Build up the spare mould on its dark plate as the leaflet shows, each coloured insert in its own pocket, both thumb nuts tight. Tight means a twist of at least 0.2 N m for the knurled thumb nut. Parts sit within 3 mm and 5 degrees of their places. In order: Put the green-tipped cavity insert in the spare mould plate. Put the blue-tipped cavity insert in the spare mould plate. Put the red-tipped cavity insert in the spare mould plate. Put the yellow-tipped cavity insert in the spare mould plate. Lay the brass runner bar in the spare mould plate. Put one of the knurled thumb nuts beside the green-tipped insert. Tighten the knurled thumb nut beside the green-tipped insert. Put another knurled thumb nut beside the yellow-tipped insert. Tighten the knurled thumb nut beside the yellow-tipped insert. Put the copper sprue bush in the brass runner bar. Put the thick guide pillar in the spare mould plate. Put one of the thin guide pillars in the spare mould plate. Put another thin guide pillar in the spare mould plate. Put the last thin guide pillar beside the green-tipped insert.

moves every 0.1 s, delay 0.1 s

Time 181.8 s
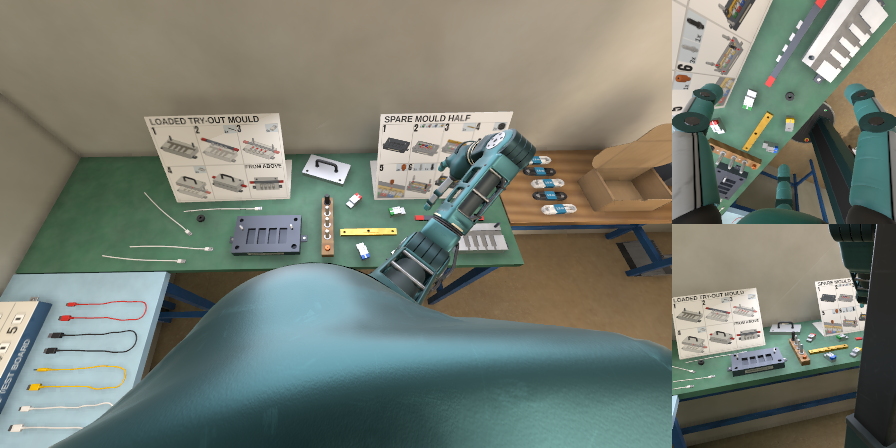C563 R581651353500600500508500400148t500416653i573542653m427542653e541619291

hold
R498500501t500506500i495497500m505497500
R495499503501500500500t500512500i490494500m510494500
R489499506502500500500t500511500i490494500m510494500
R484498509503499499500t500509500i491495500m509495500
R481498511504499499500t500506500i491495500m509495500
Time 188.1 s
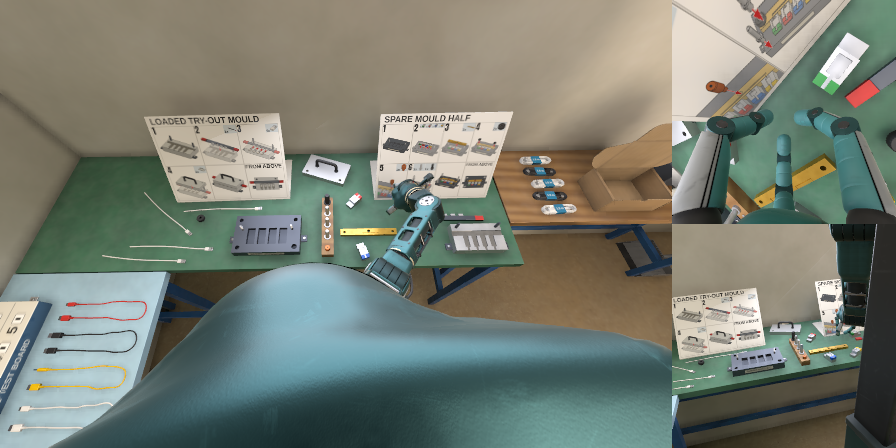C563 R555694371493594533520534408029t500477653i520511652m480511652e525633283

R500496500
hold
hold
Rt500497500i503502501m497502501
Rt500492500i508504501m492504501
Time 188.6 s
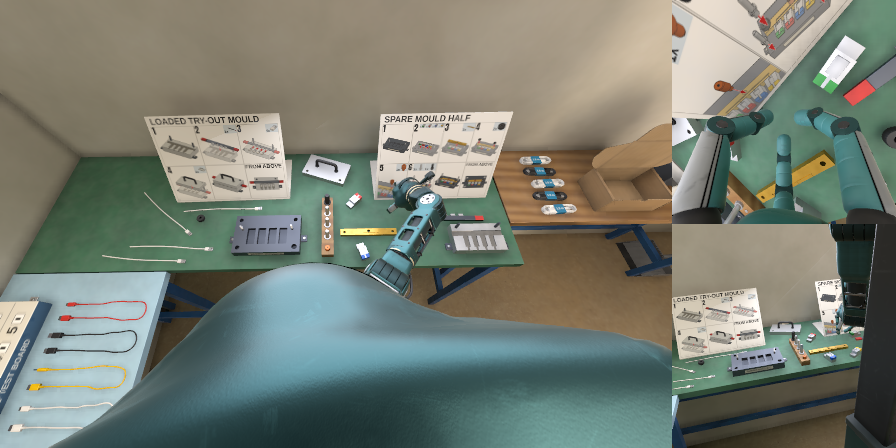C563 R555693371493594533520534408033t500475653i521512653m479512653e525633283

Rt500487500i512507500m488507500
hold
hold
hold
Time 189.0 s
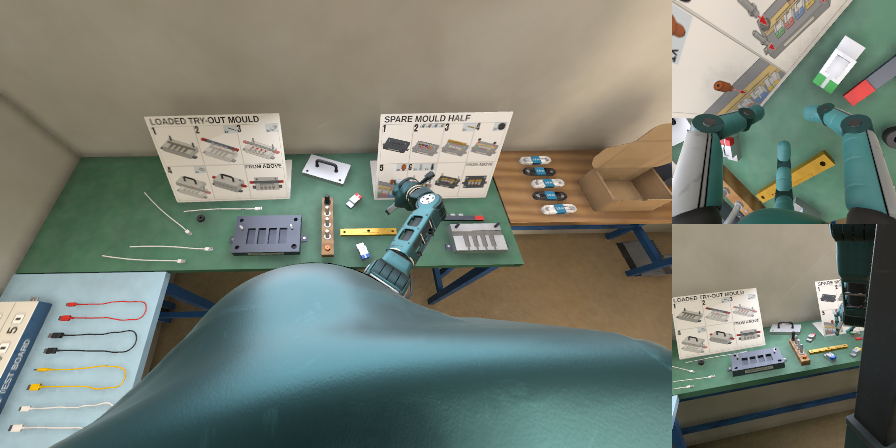C563 R555693371493594533520534408056t500463653i531518652m469518652e525633283

R500499500
R500494500
R500489499
R500487499
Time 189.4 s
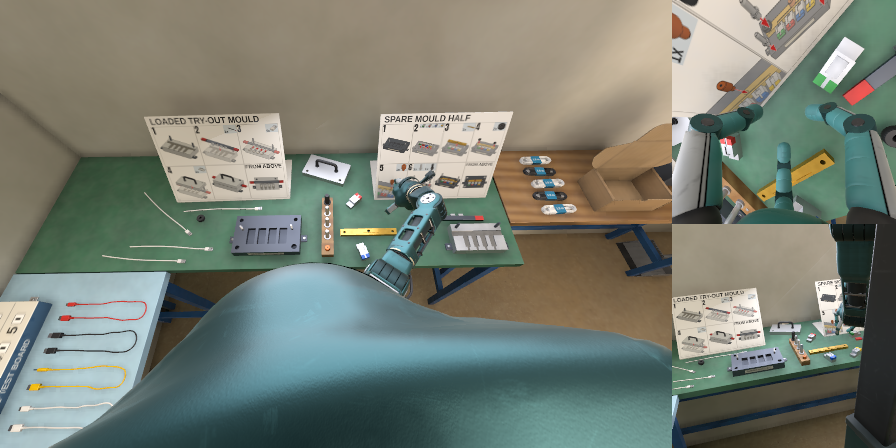C563 R555690371493594533520534408058t500463653i532519652m468519652e524633282

R500489500
hold
hold
hold
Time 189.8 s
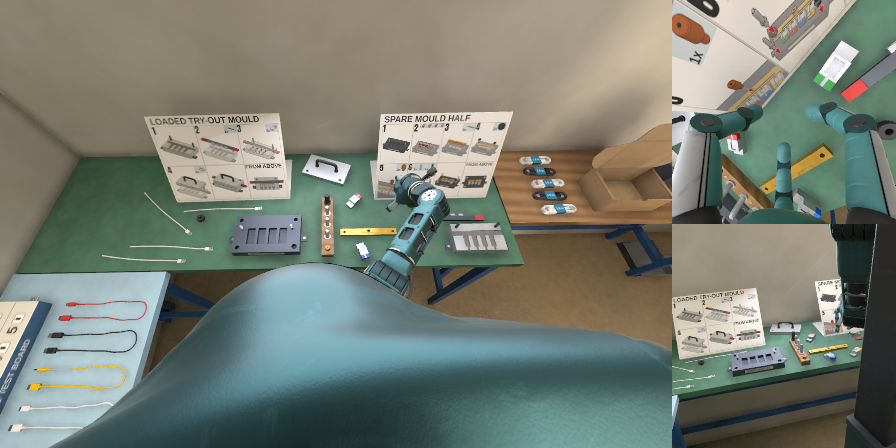C563 R555688371493594533520534408058t500463653i532519652m468519652e524633282

R500494500
R500490500500500501500
R500496500
R500505500
R500508500
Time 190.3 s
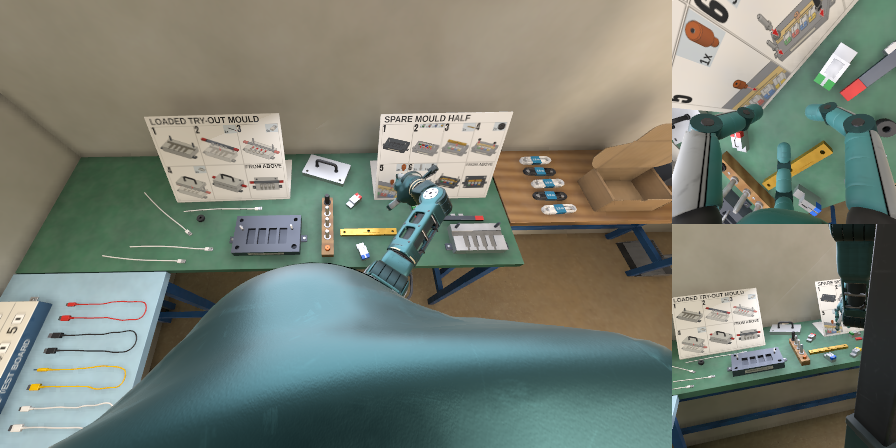C563 R555687371492594533520534408058t500463653i532519652m468519652e525633282

R500506501
R500504500
hold
hold
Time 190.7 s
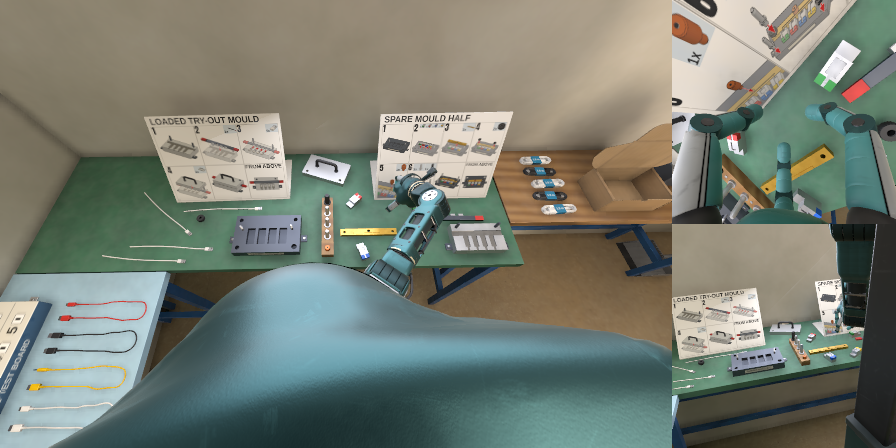C563 R555689371492594533520534408058t500463653i532519652m468519652e525633282

hold
R503497501501500500500
R507492502501500499500
R513486503502500497500
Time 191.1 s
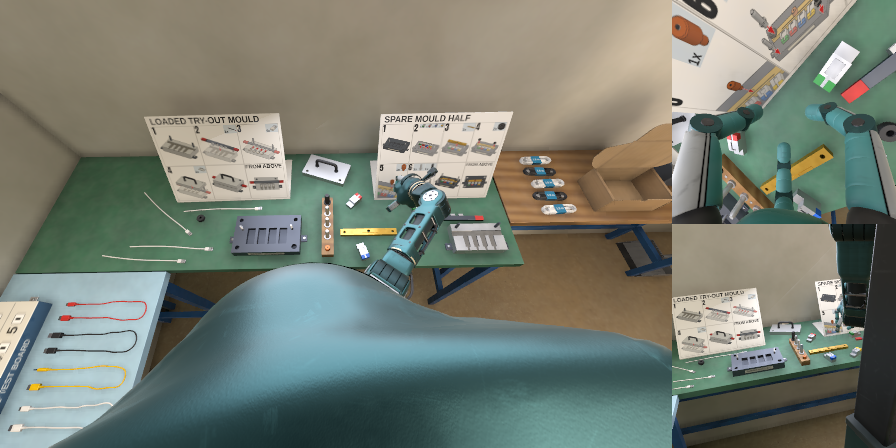C563 R556687371492594534520535408058t500463653i532519652m468519652e525633282

R518481504503500496500
R522476505504501497500
R524473506505501498500
R525474506506500501500
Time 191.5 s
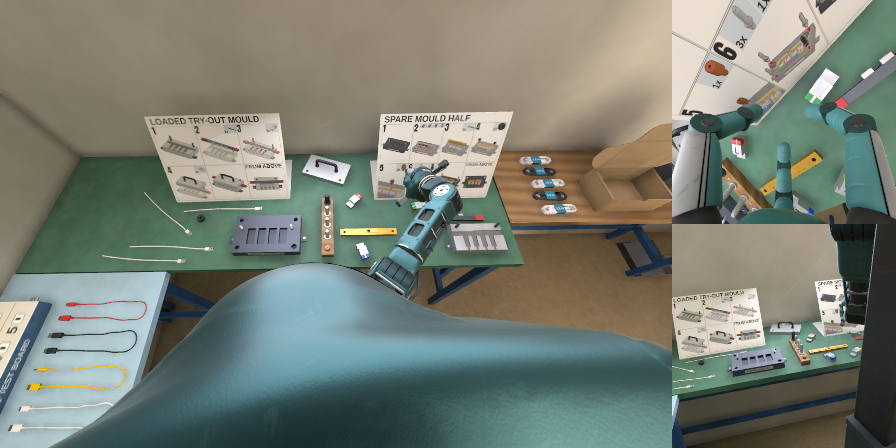C563 R565678373497592539521539410058t500463653i532519652m468519652e529631283

R523477505506499505500
R520481504505499506500
R515485503503499504500
R509490502502499502500
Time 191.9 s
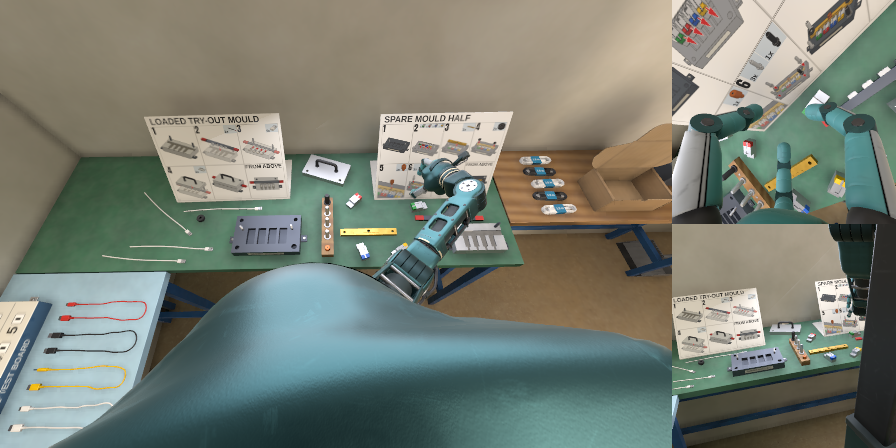C563 R573670375491589545519546413058t500463653i532519652m468519652e536626286

R505494501
hold
R500499500
hold
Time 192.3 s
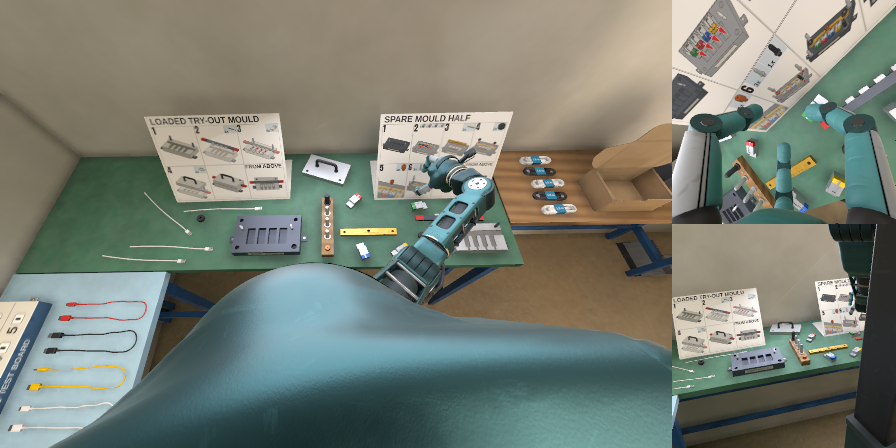C563 R574668375490588546519547414058t500463653i532519652m468519652e538624286

hold
R500501500
R500505500e500505500
R500512500e500513500
R499520500e500520500
R500526501e500522500
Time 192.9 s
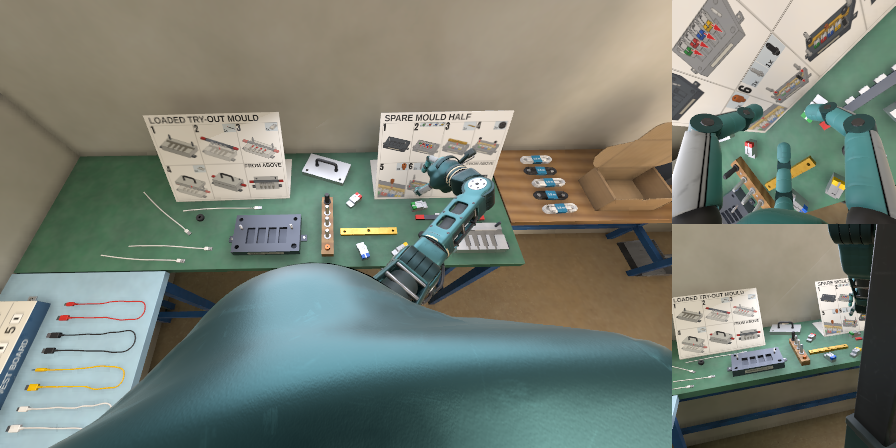C563 R574669375490588546519547414058t500463653i532519652m468519652e538625286

R500529501e500523500
R500526500e500523500
R500523500e500523499
R500520500e500523500
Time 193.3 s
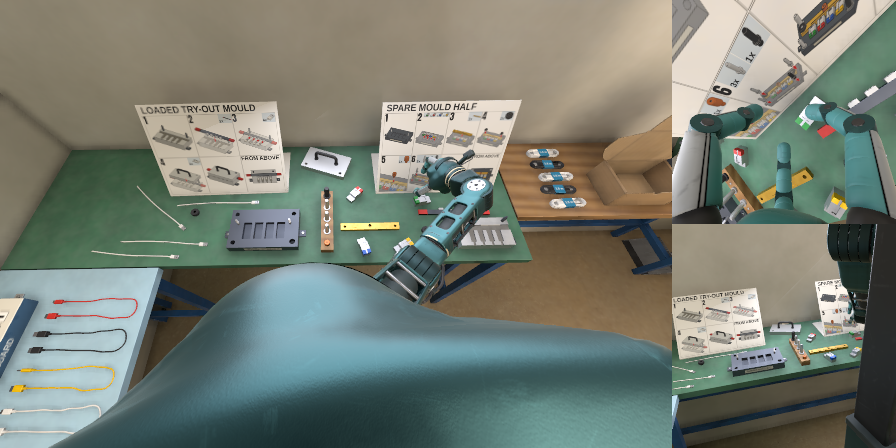C563 R574670376490588546519547414058t500463653i532519652m468519652e538626286

R500516500e500523500
R500509500e499515499
hold
hold
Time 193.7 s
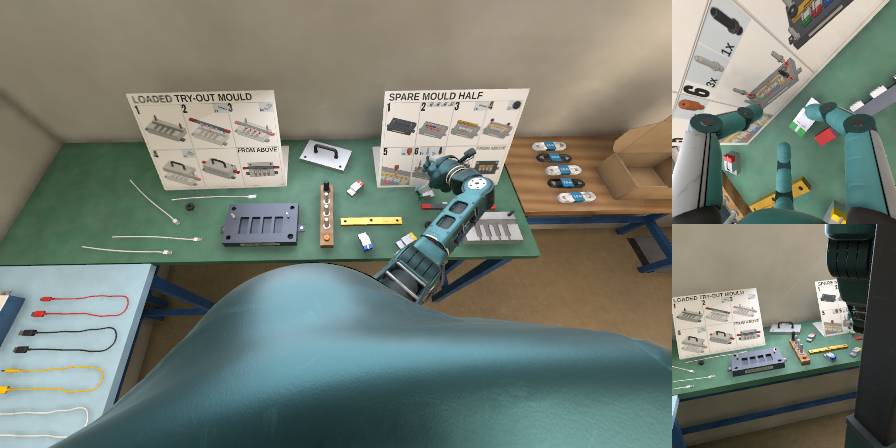C563 R574668376490588546519547414058t500463653i532519652m468519652e538624286

hold
hold
R500508500
R500517499500501500500
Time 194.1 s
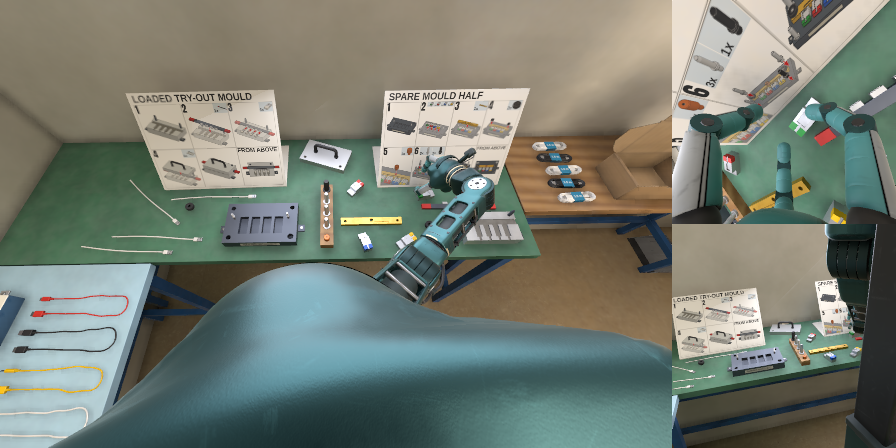C563 R574669376490588546519547414058t500463653i532519652m468519652e538624286

R500521499
R499519499
R500514500
R500511500t500503500i498499500m502499500
